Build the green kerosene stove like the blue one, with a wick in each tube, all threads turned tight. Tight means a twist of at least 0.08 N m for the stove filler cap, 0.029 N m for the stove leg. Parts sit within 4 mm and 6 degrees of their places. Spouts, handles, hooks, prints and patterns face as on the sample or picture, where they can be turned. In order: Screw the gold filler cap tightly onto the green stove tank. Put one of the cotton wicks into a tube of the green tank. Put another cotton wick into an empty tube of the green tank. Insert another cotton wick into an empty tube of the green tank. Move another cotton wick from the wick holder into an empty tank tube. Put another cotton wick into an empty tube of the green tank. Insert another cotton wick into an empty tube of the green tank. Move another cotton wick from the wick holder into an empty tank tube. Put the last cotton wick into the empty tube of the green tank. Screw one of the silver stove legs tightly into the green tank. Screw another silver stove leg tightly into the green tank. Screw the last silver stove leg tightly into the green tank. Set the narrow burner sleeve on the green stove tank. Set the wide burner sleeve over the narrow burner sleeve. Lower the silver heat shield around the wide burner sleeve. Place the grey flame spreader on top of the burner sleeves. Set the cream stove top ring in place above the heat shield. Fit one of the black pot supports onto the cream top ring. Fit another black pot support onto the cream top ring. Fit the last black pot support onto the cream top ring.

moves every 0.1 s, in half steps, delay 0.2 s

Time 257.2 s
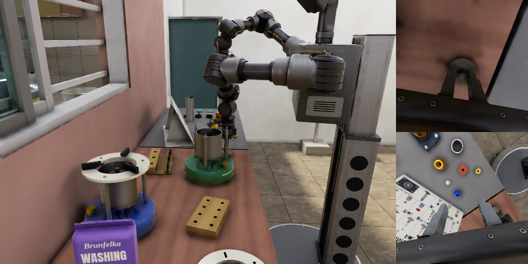C519 R531564644500600500586500449056e586481669 L533635574500600500512500599021e517532525

hold
L500500500
hold
L502498501
L500486500
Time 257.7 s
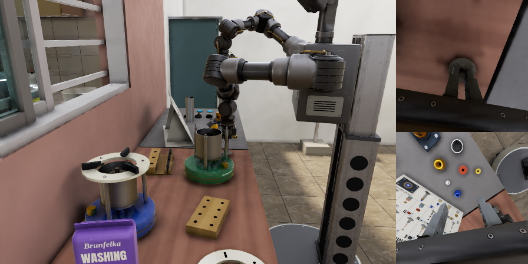C519 R531564644500600500586500449056e586481669 L533635574500600500512500599012e517533525

L500470500
L500444500
L500422500
L501406498e498424487
L501398496
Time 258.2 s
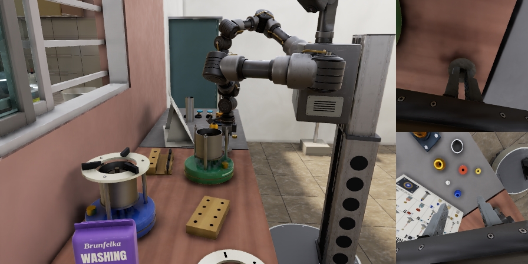C519 R531564645500600500586500449056e586481669 L533629574500600500512500599012e517528524

L497396490
L492398480
L483408462
L475418445
L467436425
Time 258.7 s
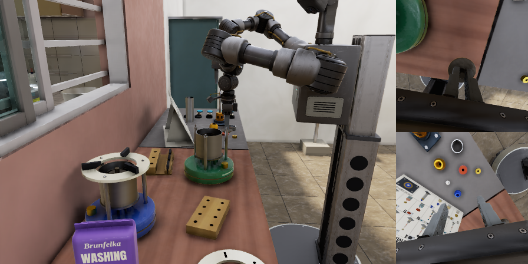C519 R531564645500600500586500449056e587481669 L532603572499600500512500599012e516508519

L462456415e480460411
L460470408501502498500e481470402
L457478405
L459484405
L458486403
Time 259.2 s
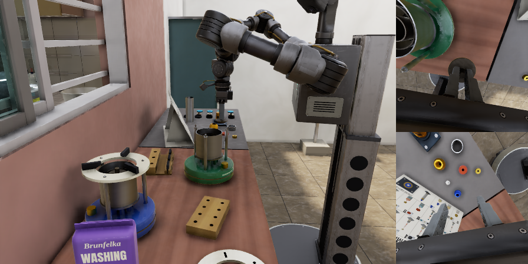C519 R531564644500600500586500449056e587481669 L523587553500600500513500599012e511496496

L458492403
L459500410
L468514427e500506432
L477524450
L488526475
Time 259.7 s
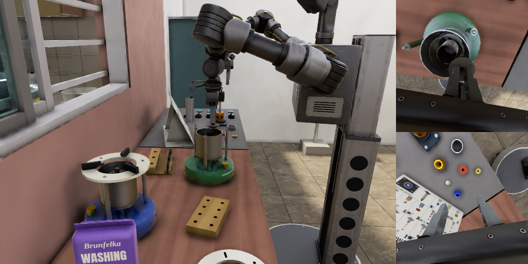C519 R531564644500600500586500449056e587481669 L512585528500600501513499599012e509495470

L496522492
hold
L500502500
hold
hold
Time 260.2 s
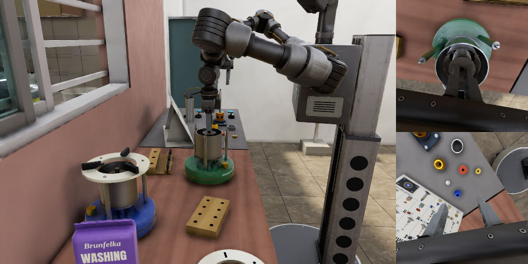C519 R531564645500600500586500449056e587481669 L509590521500600500513500599012e508498464

L500504500
L500508500
L500512500
L500512500
L500512500
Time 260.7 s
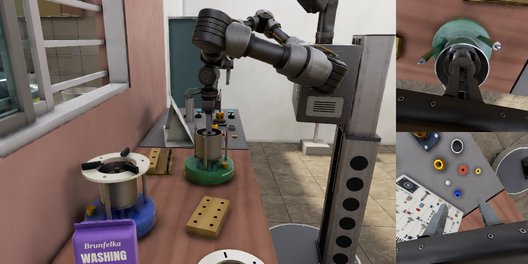C519 R531564644500600500586500449056e587481669 L509591521500600500513500599012e508499464

L500510500
L500506500
hold
hold
L500502500500500500510
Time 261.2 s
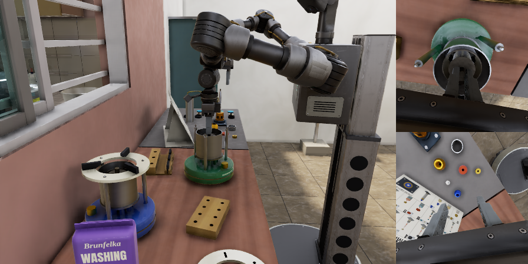C519 R531564644500600500586500449056e587481669 L509593521500600500513500599012e507501465

L500500500
L500498500
L500492500
L500476500
L503458497
L515450476
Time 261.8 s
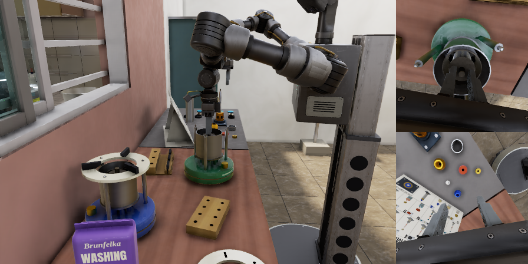C519 R531564644500600500586500449056e587481669 L509593521500600500513500599022e508500464

L525452454
L530468445
L528486450
L518502468
L509510486
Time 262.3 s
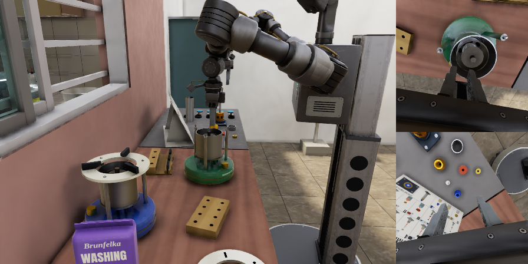C519 R531564644500600500586500449056e587481669 L513582513500600500513500599022e512493455

L503510497
hold
hold
hold
B500500504
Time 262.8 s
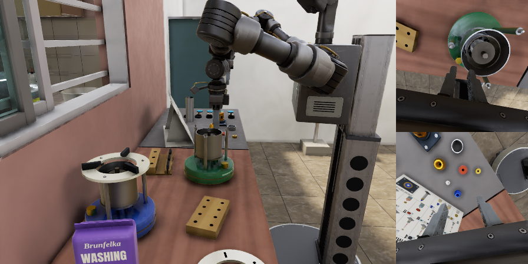C519 R531564645500600500586500449056e587481669 L516583509500600500513500599022e512494451

B500500515
B500500531
R498498495 L499502496 B500500547
B500500560
L501500494 B500500567
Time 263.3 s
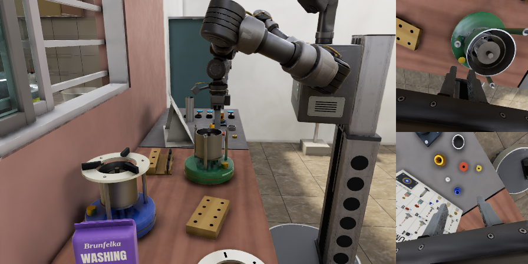C519 R527564641500600500588500452056e581481667 L517583505500600500509500600022e516494446

R499500497 B500500571
B500500570
B500500564
B500500556
R502500501 B500500542
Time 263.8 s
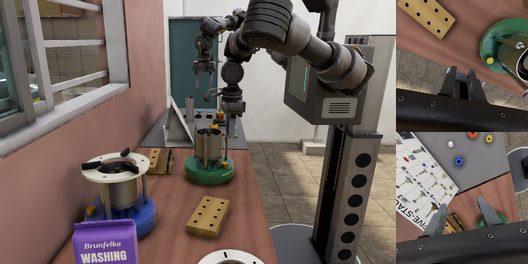C519 R504564611500600500597500475056e550481650 L527583477500600500485500599022e540494421

R502500504 L500500503e500492506 B500500527
L499500504
R502500507
hold
hold
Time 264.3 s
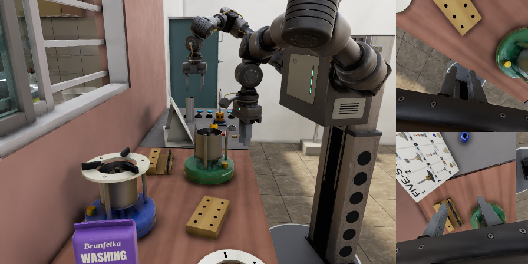C519 R494564593500600500599500488056e535481638 L536584463500600500471500596022e556493410

hold
hold
R500500500
hold
hold
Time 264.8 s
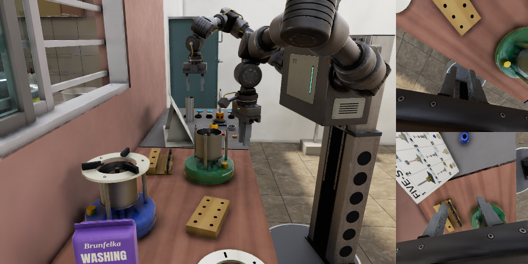C519 R495564594500600500599500488056e535481639 L536584464500600500472500596022e556493410

L500500500
L500500500500500500527
L500500486
L498500468
L494510439
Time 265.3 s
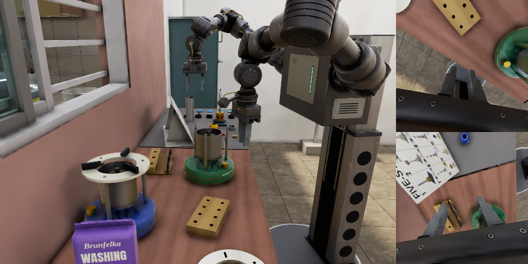C519 R494564594500600500599500488056e535481639 L535584464500600500472500596022e556493410

L491526413
L491540398500498500500
L489546394e549540439
L488546396e549538445
L488546396e548536452
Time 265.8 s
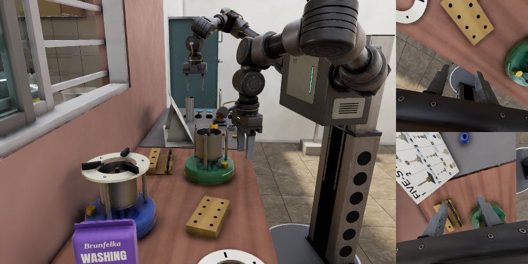C519 R495564594500600500599500488056e535481639 L534588447500600500471500596049e564499398

L490546397499498501500e544536459
L490546397e543532463
L488546396
L488546396
L490546397
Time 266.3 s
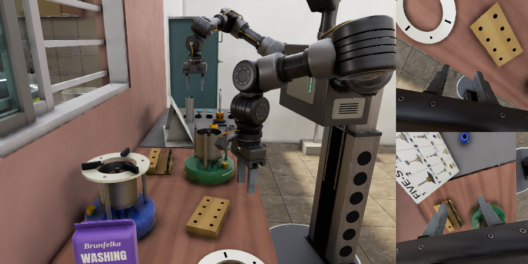C519 R495564594500600500599500488056e535481639 L531601420500600500470500595049e576509386

L490546397499498501500
L487544397
L488544396e504538493
L487548397
L487550400
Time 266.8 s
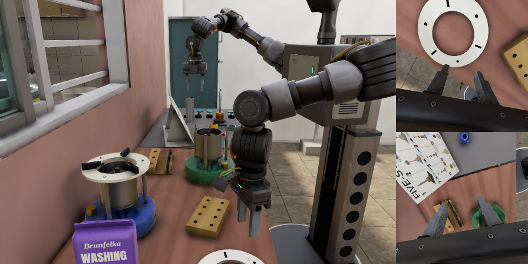C519 R495564594500600500599500488056e535481639 L528613392501600500469500595049e582518381

L487548411499498501500e480542506
L489544430
L493538455
L495528479
L496516496
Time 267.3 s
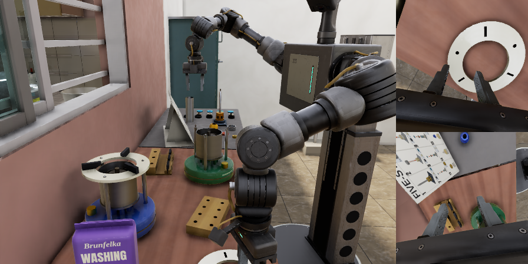C519 R494564594500600500599500488056e535481639 L526625368501600500469500595049e578528382

hold
hold
hold
L500502500
L501518499
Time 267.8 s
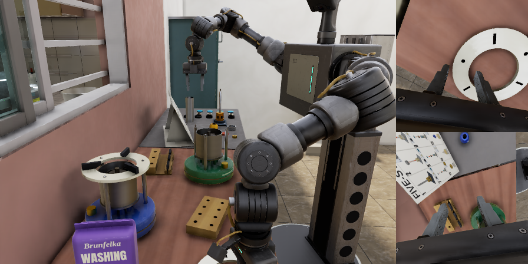C519 R495564594500600500599500488056e535481639 L525630365500600500469500595049e576531384

L501534499
L501534499
L501524499
L500518500
L500516500
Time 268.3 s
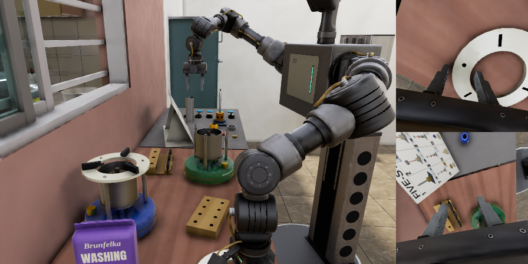C519 R494564594500600500599500488056e535481639 L525636365500600500468500595049e575534384

L500512500
hold
hold
L500500500500500500478
hold
hold
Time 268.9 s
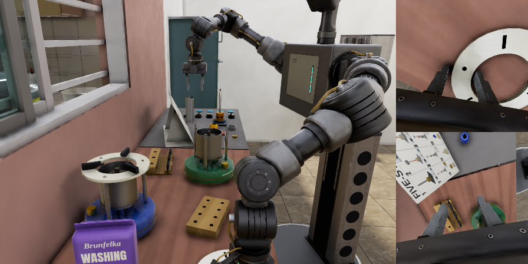C519 R494564594500600500599500488056e535481639 L525639365500600500468500595049e574537385

hold
L501498501
L501486501
L500468500
L499440504501502501500
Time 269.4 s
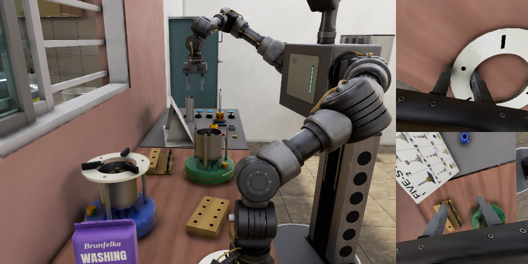C519 R494564594500600500599500488056e535481639 L525638365500600500468500595037e574537385

L500418514501504501500
L497404530501504501500
L494404547500504500500
L492418567501506499500
L490430584501508499500
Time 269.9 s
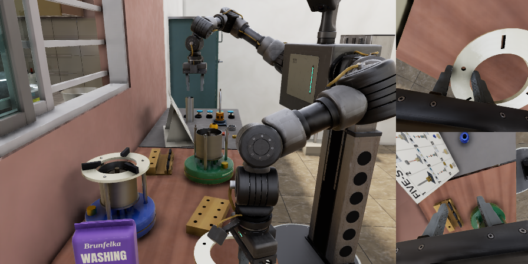C519 R495564594500600500599500488056e535481639 L525620369499600500471500596037e579527382

L488446595501508499500e493466507
L488456604501508499500e482472513
L488464604503508500500e475474518
L486466605503506500500e470464524
L488468607503506500500e466462528
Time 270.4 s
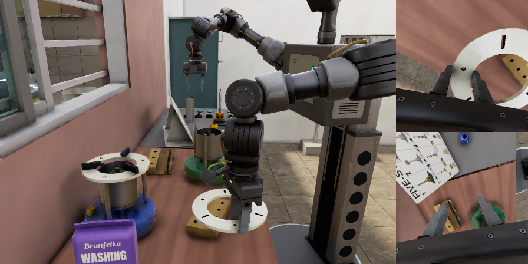C519 R495564594500600500599500488056e535481639 L522605391500600499478501597037e580517383

L488466607501508499500
L488466607501508499500
L488466607503508500500e456460544
L488468604503508500500e456458547
L488466604501508501500e455464551
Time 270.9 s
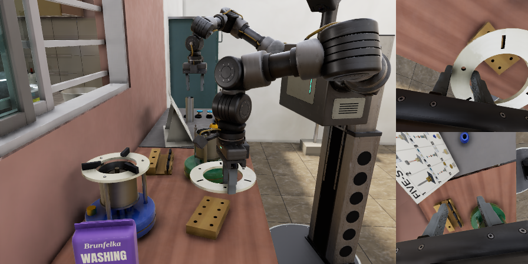C519 R494564594500600500599500488056e535481639 L519596419500600499484501599037e570509390

L488466604500508500500e454472552
L486466605501508499500e454474558
L488466604501508499500e457462566
L488466604503506500500e461454573
L488466604501506501500e464460573
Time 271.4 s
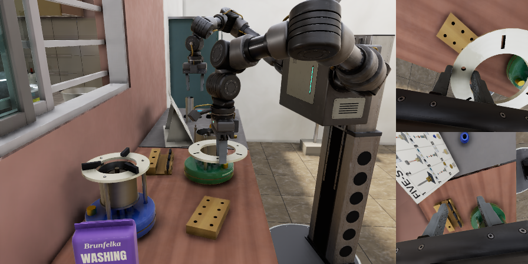C519 R494564594500600500599500488056e535481639 L515588446500600499491501600037e558500404

L489466605501508501500e464470576
L488466604501508499500
L486466602501508499500
L488470604501508501500
L489476605501508501500
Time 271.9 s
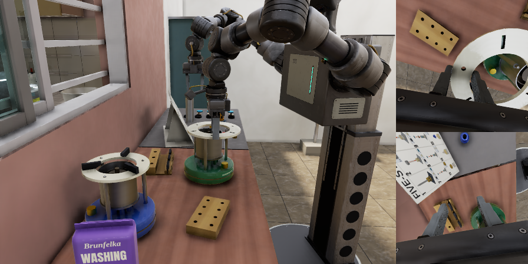C519 R494564594500600500599500488056e535481639 L512579474500600499497501600037e548490425

L488494604501508501500
L488516595503508500500
L492536567e475522559
L495548534500504500500
L499542510
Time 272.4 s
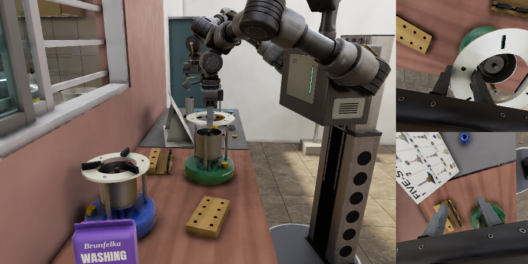C519 R495564595500600500599500488056e535481639 L509578500500600500504500600037e540490447

L501528501
L501510499
L501502499503500500500
hold
hold
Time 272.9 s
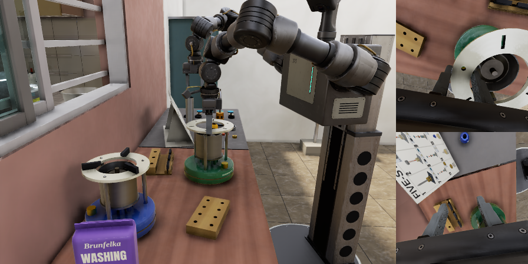C519 R494564594500600500599500488056e535481639 L509586502500600499506501600037e537495452

L497504500
L497510500500498500500
L497512500
L500510500
L500508500
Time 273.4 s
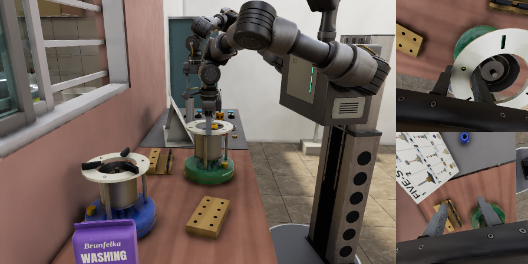C519 R494564594500600500599500488056e535481639 L508588502500600500505500600037e536496452

L501508501
L501512501
L501514501
L500508500
hold
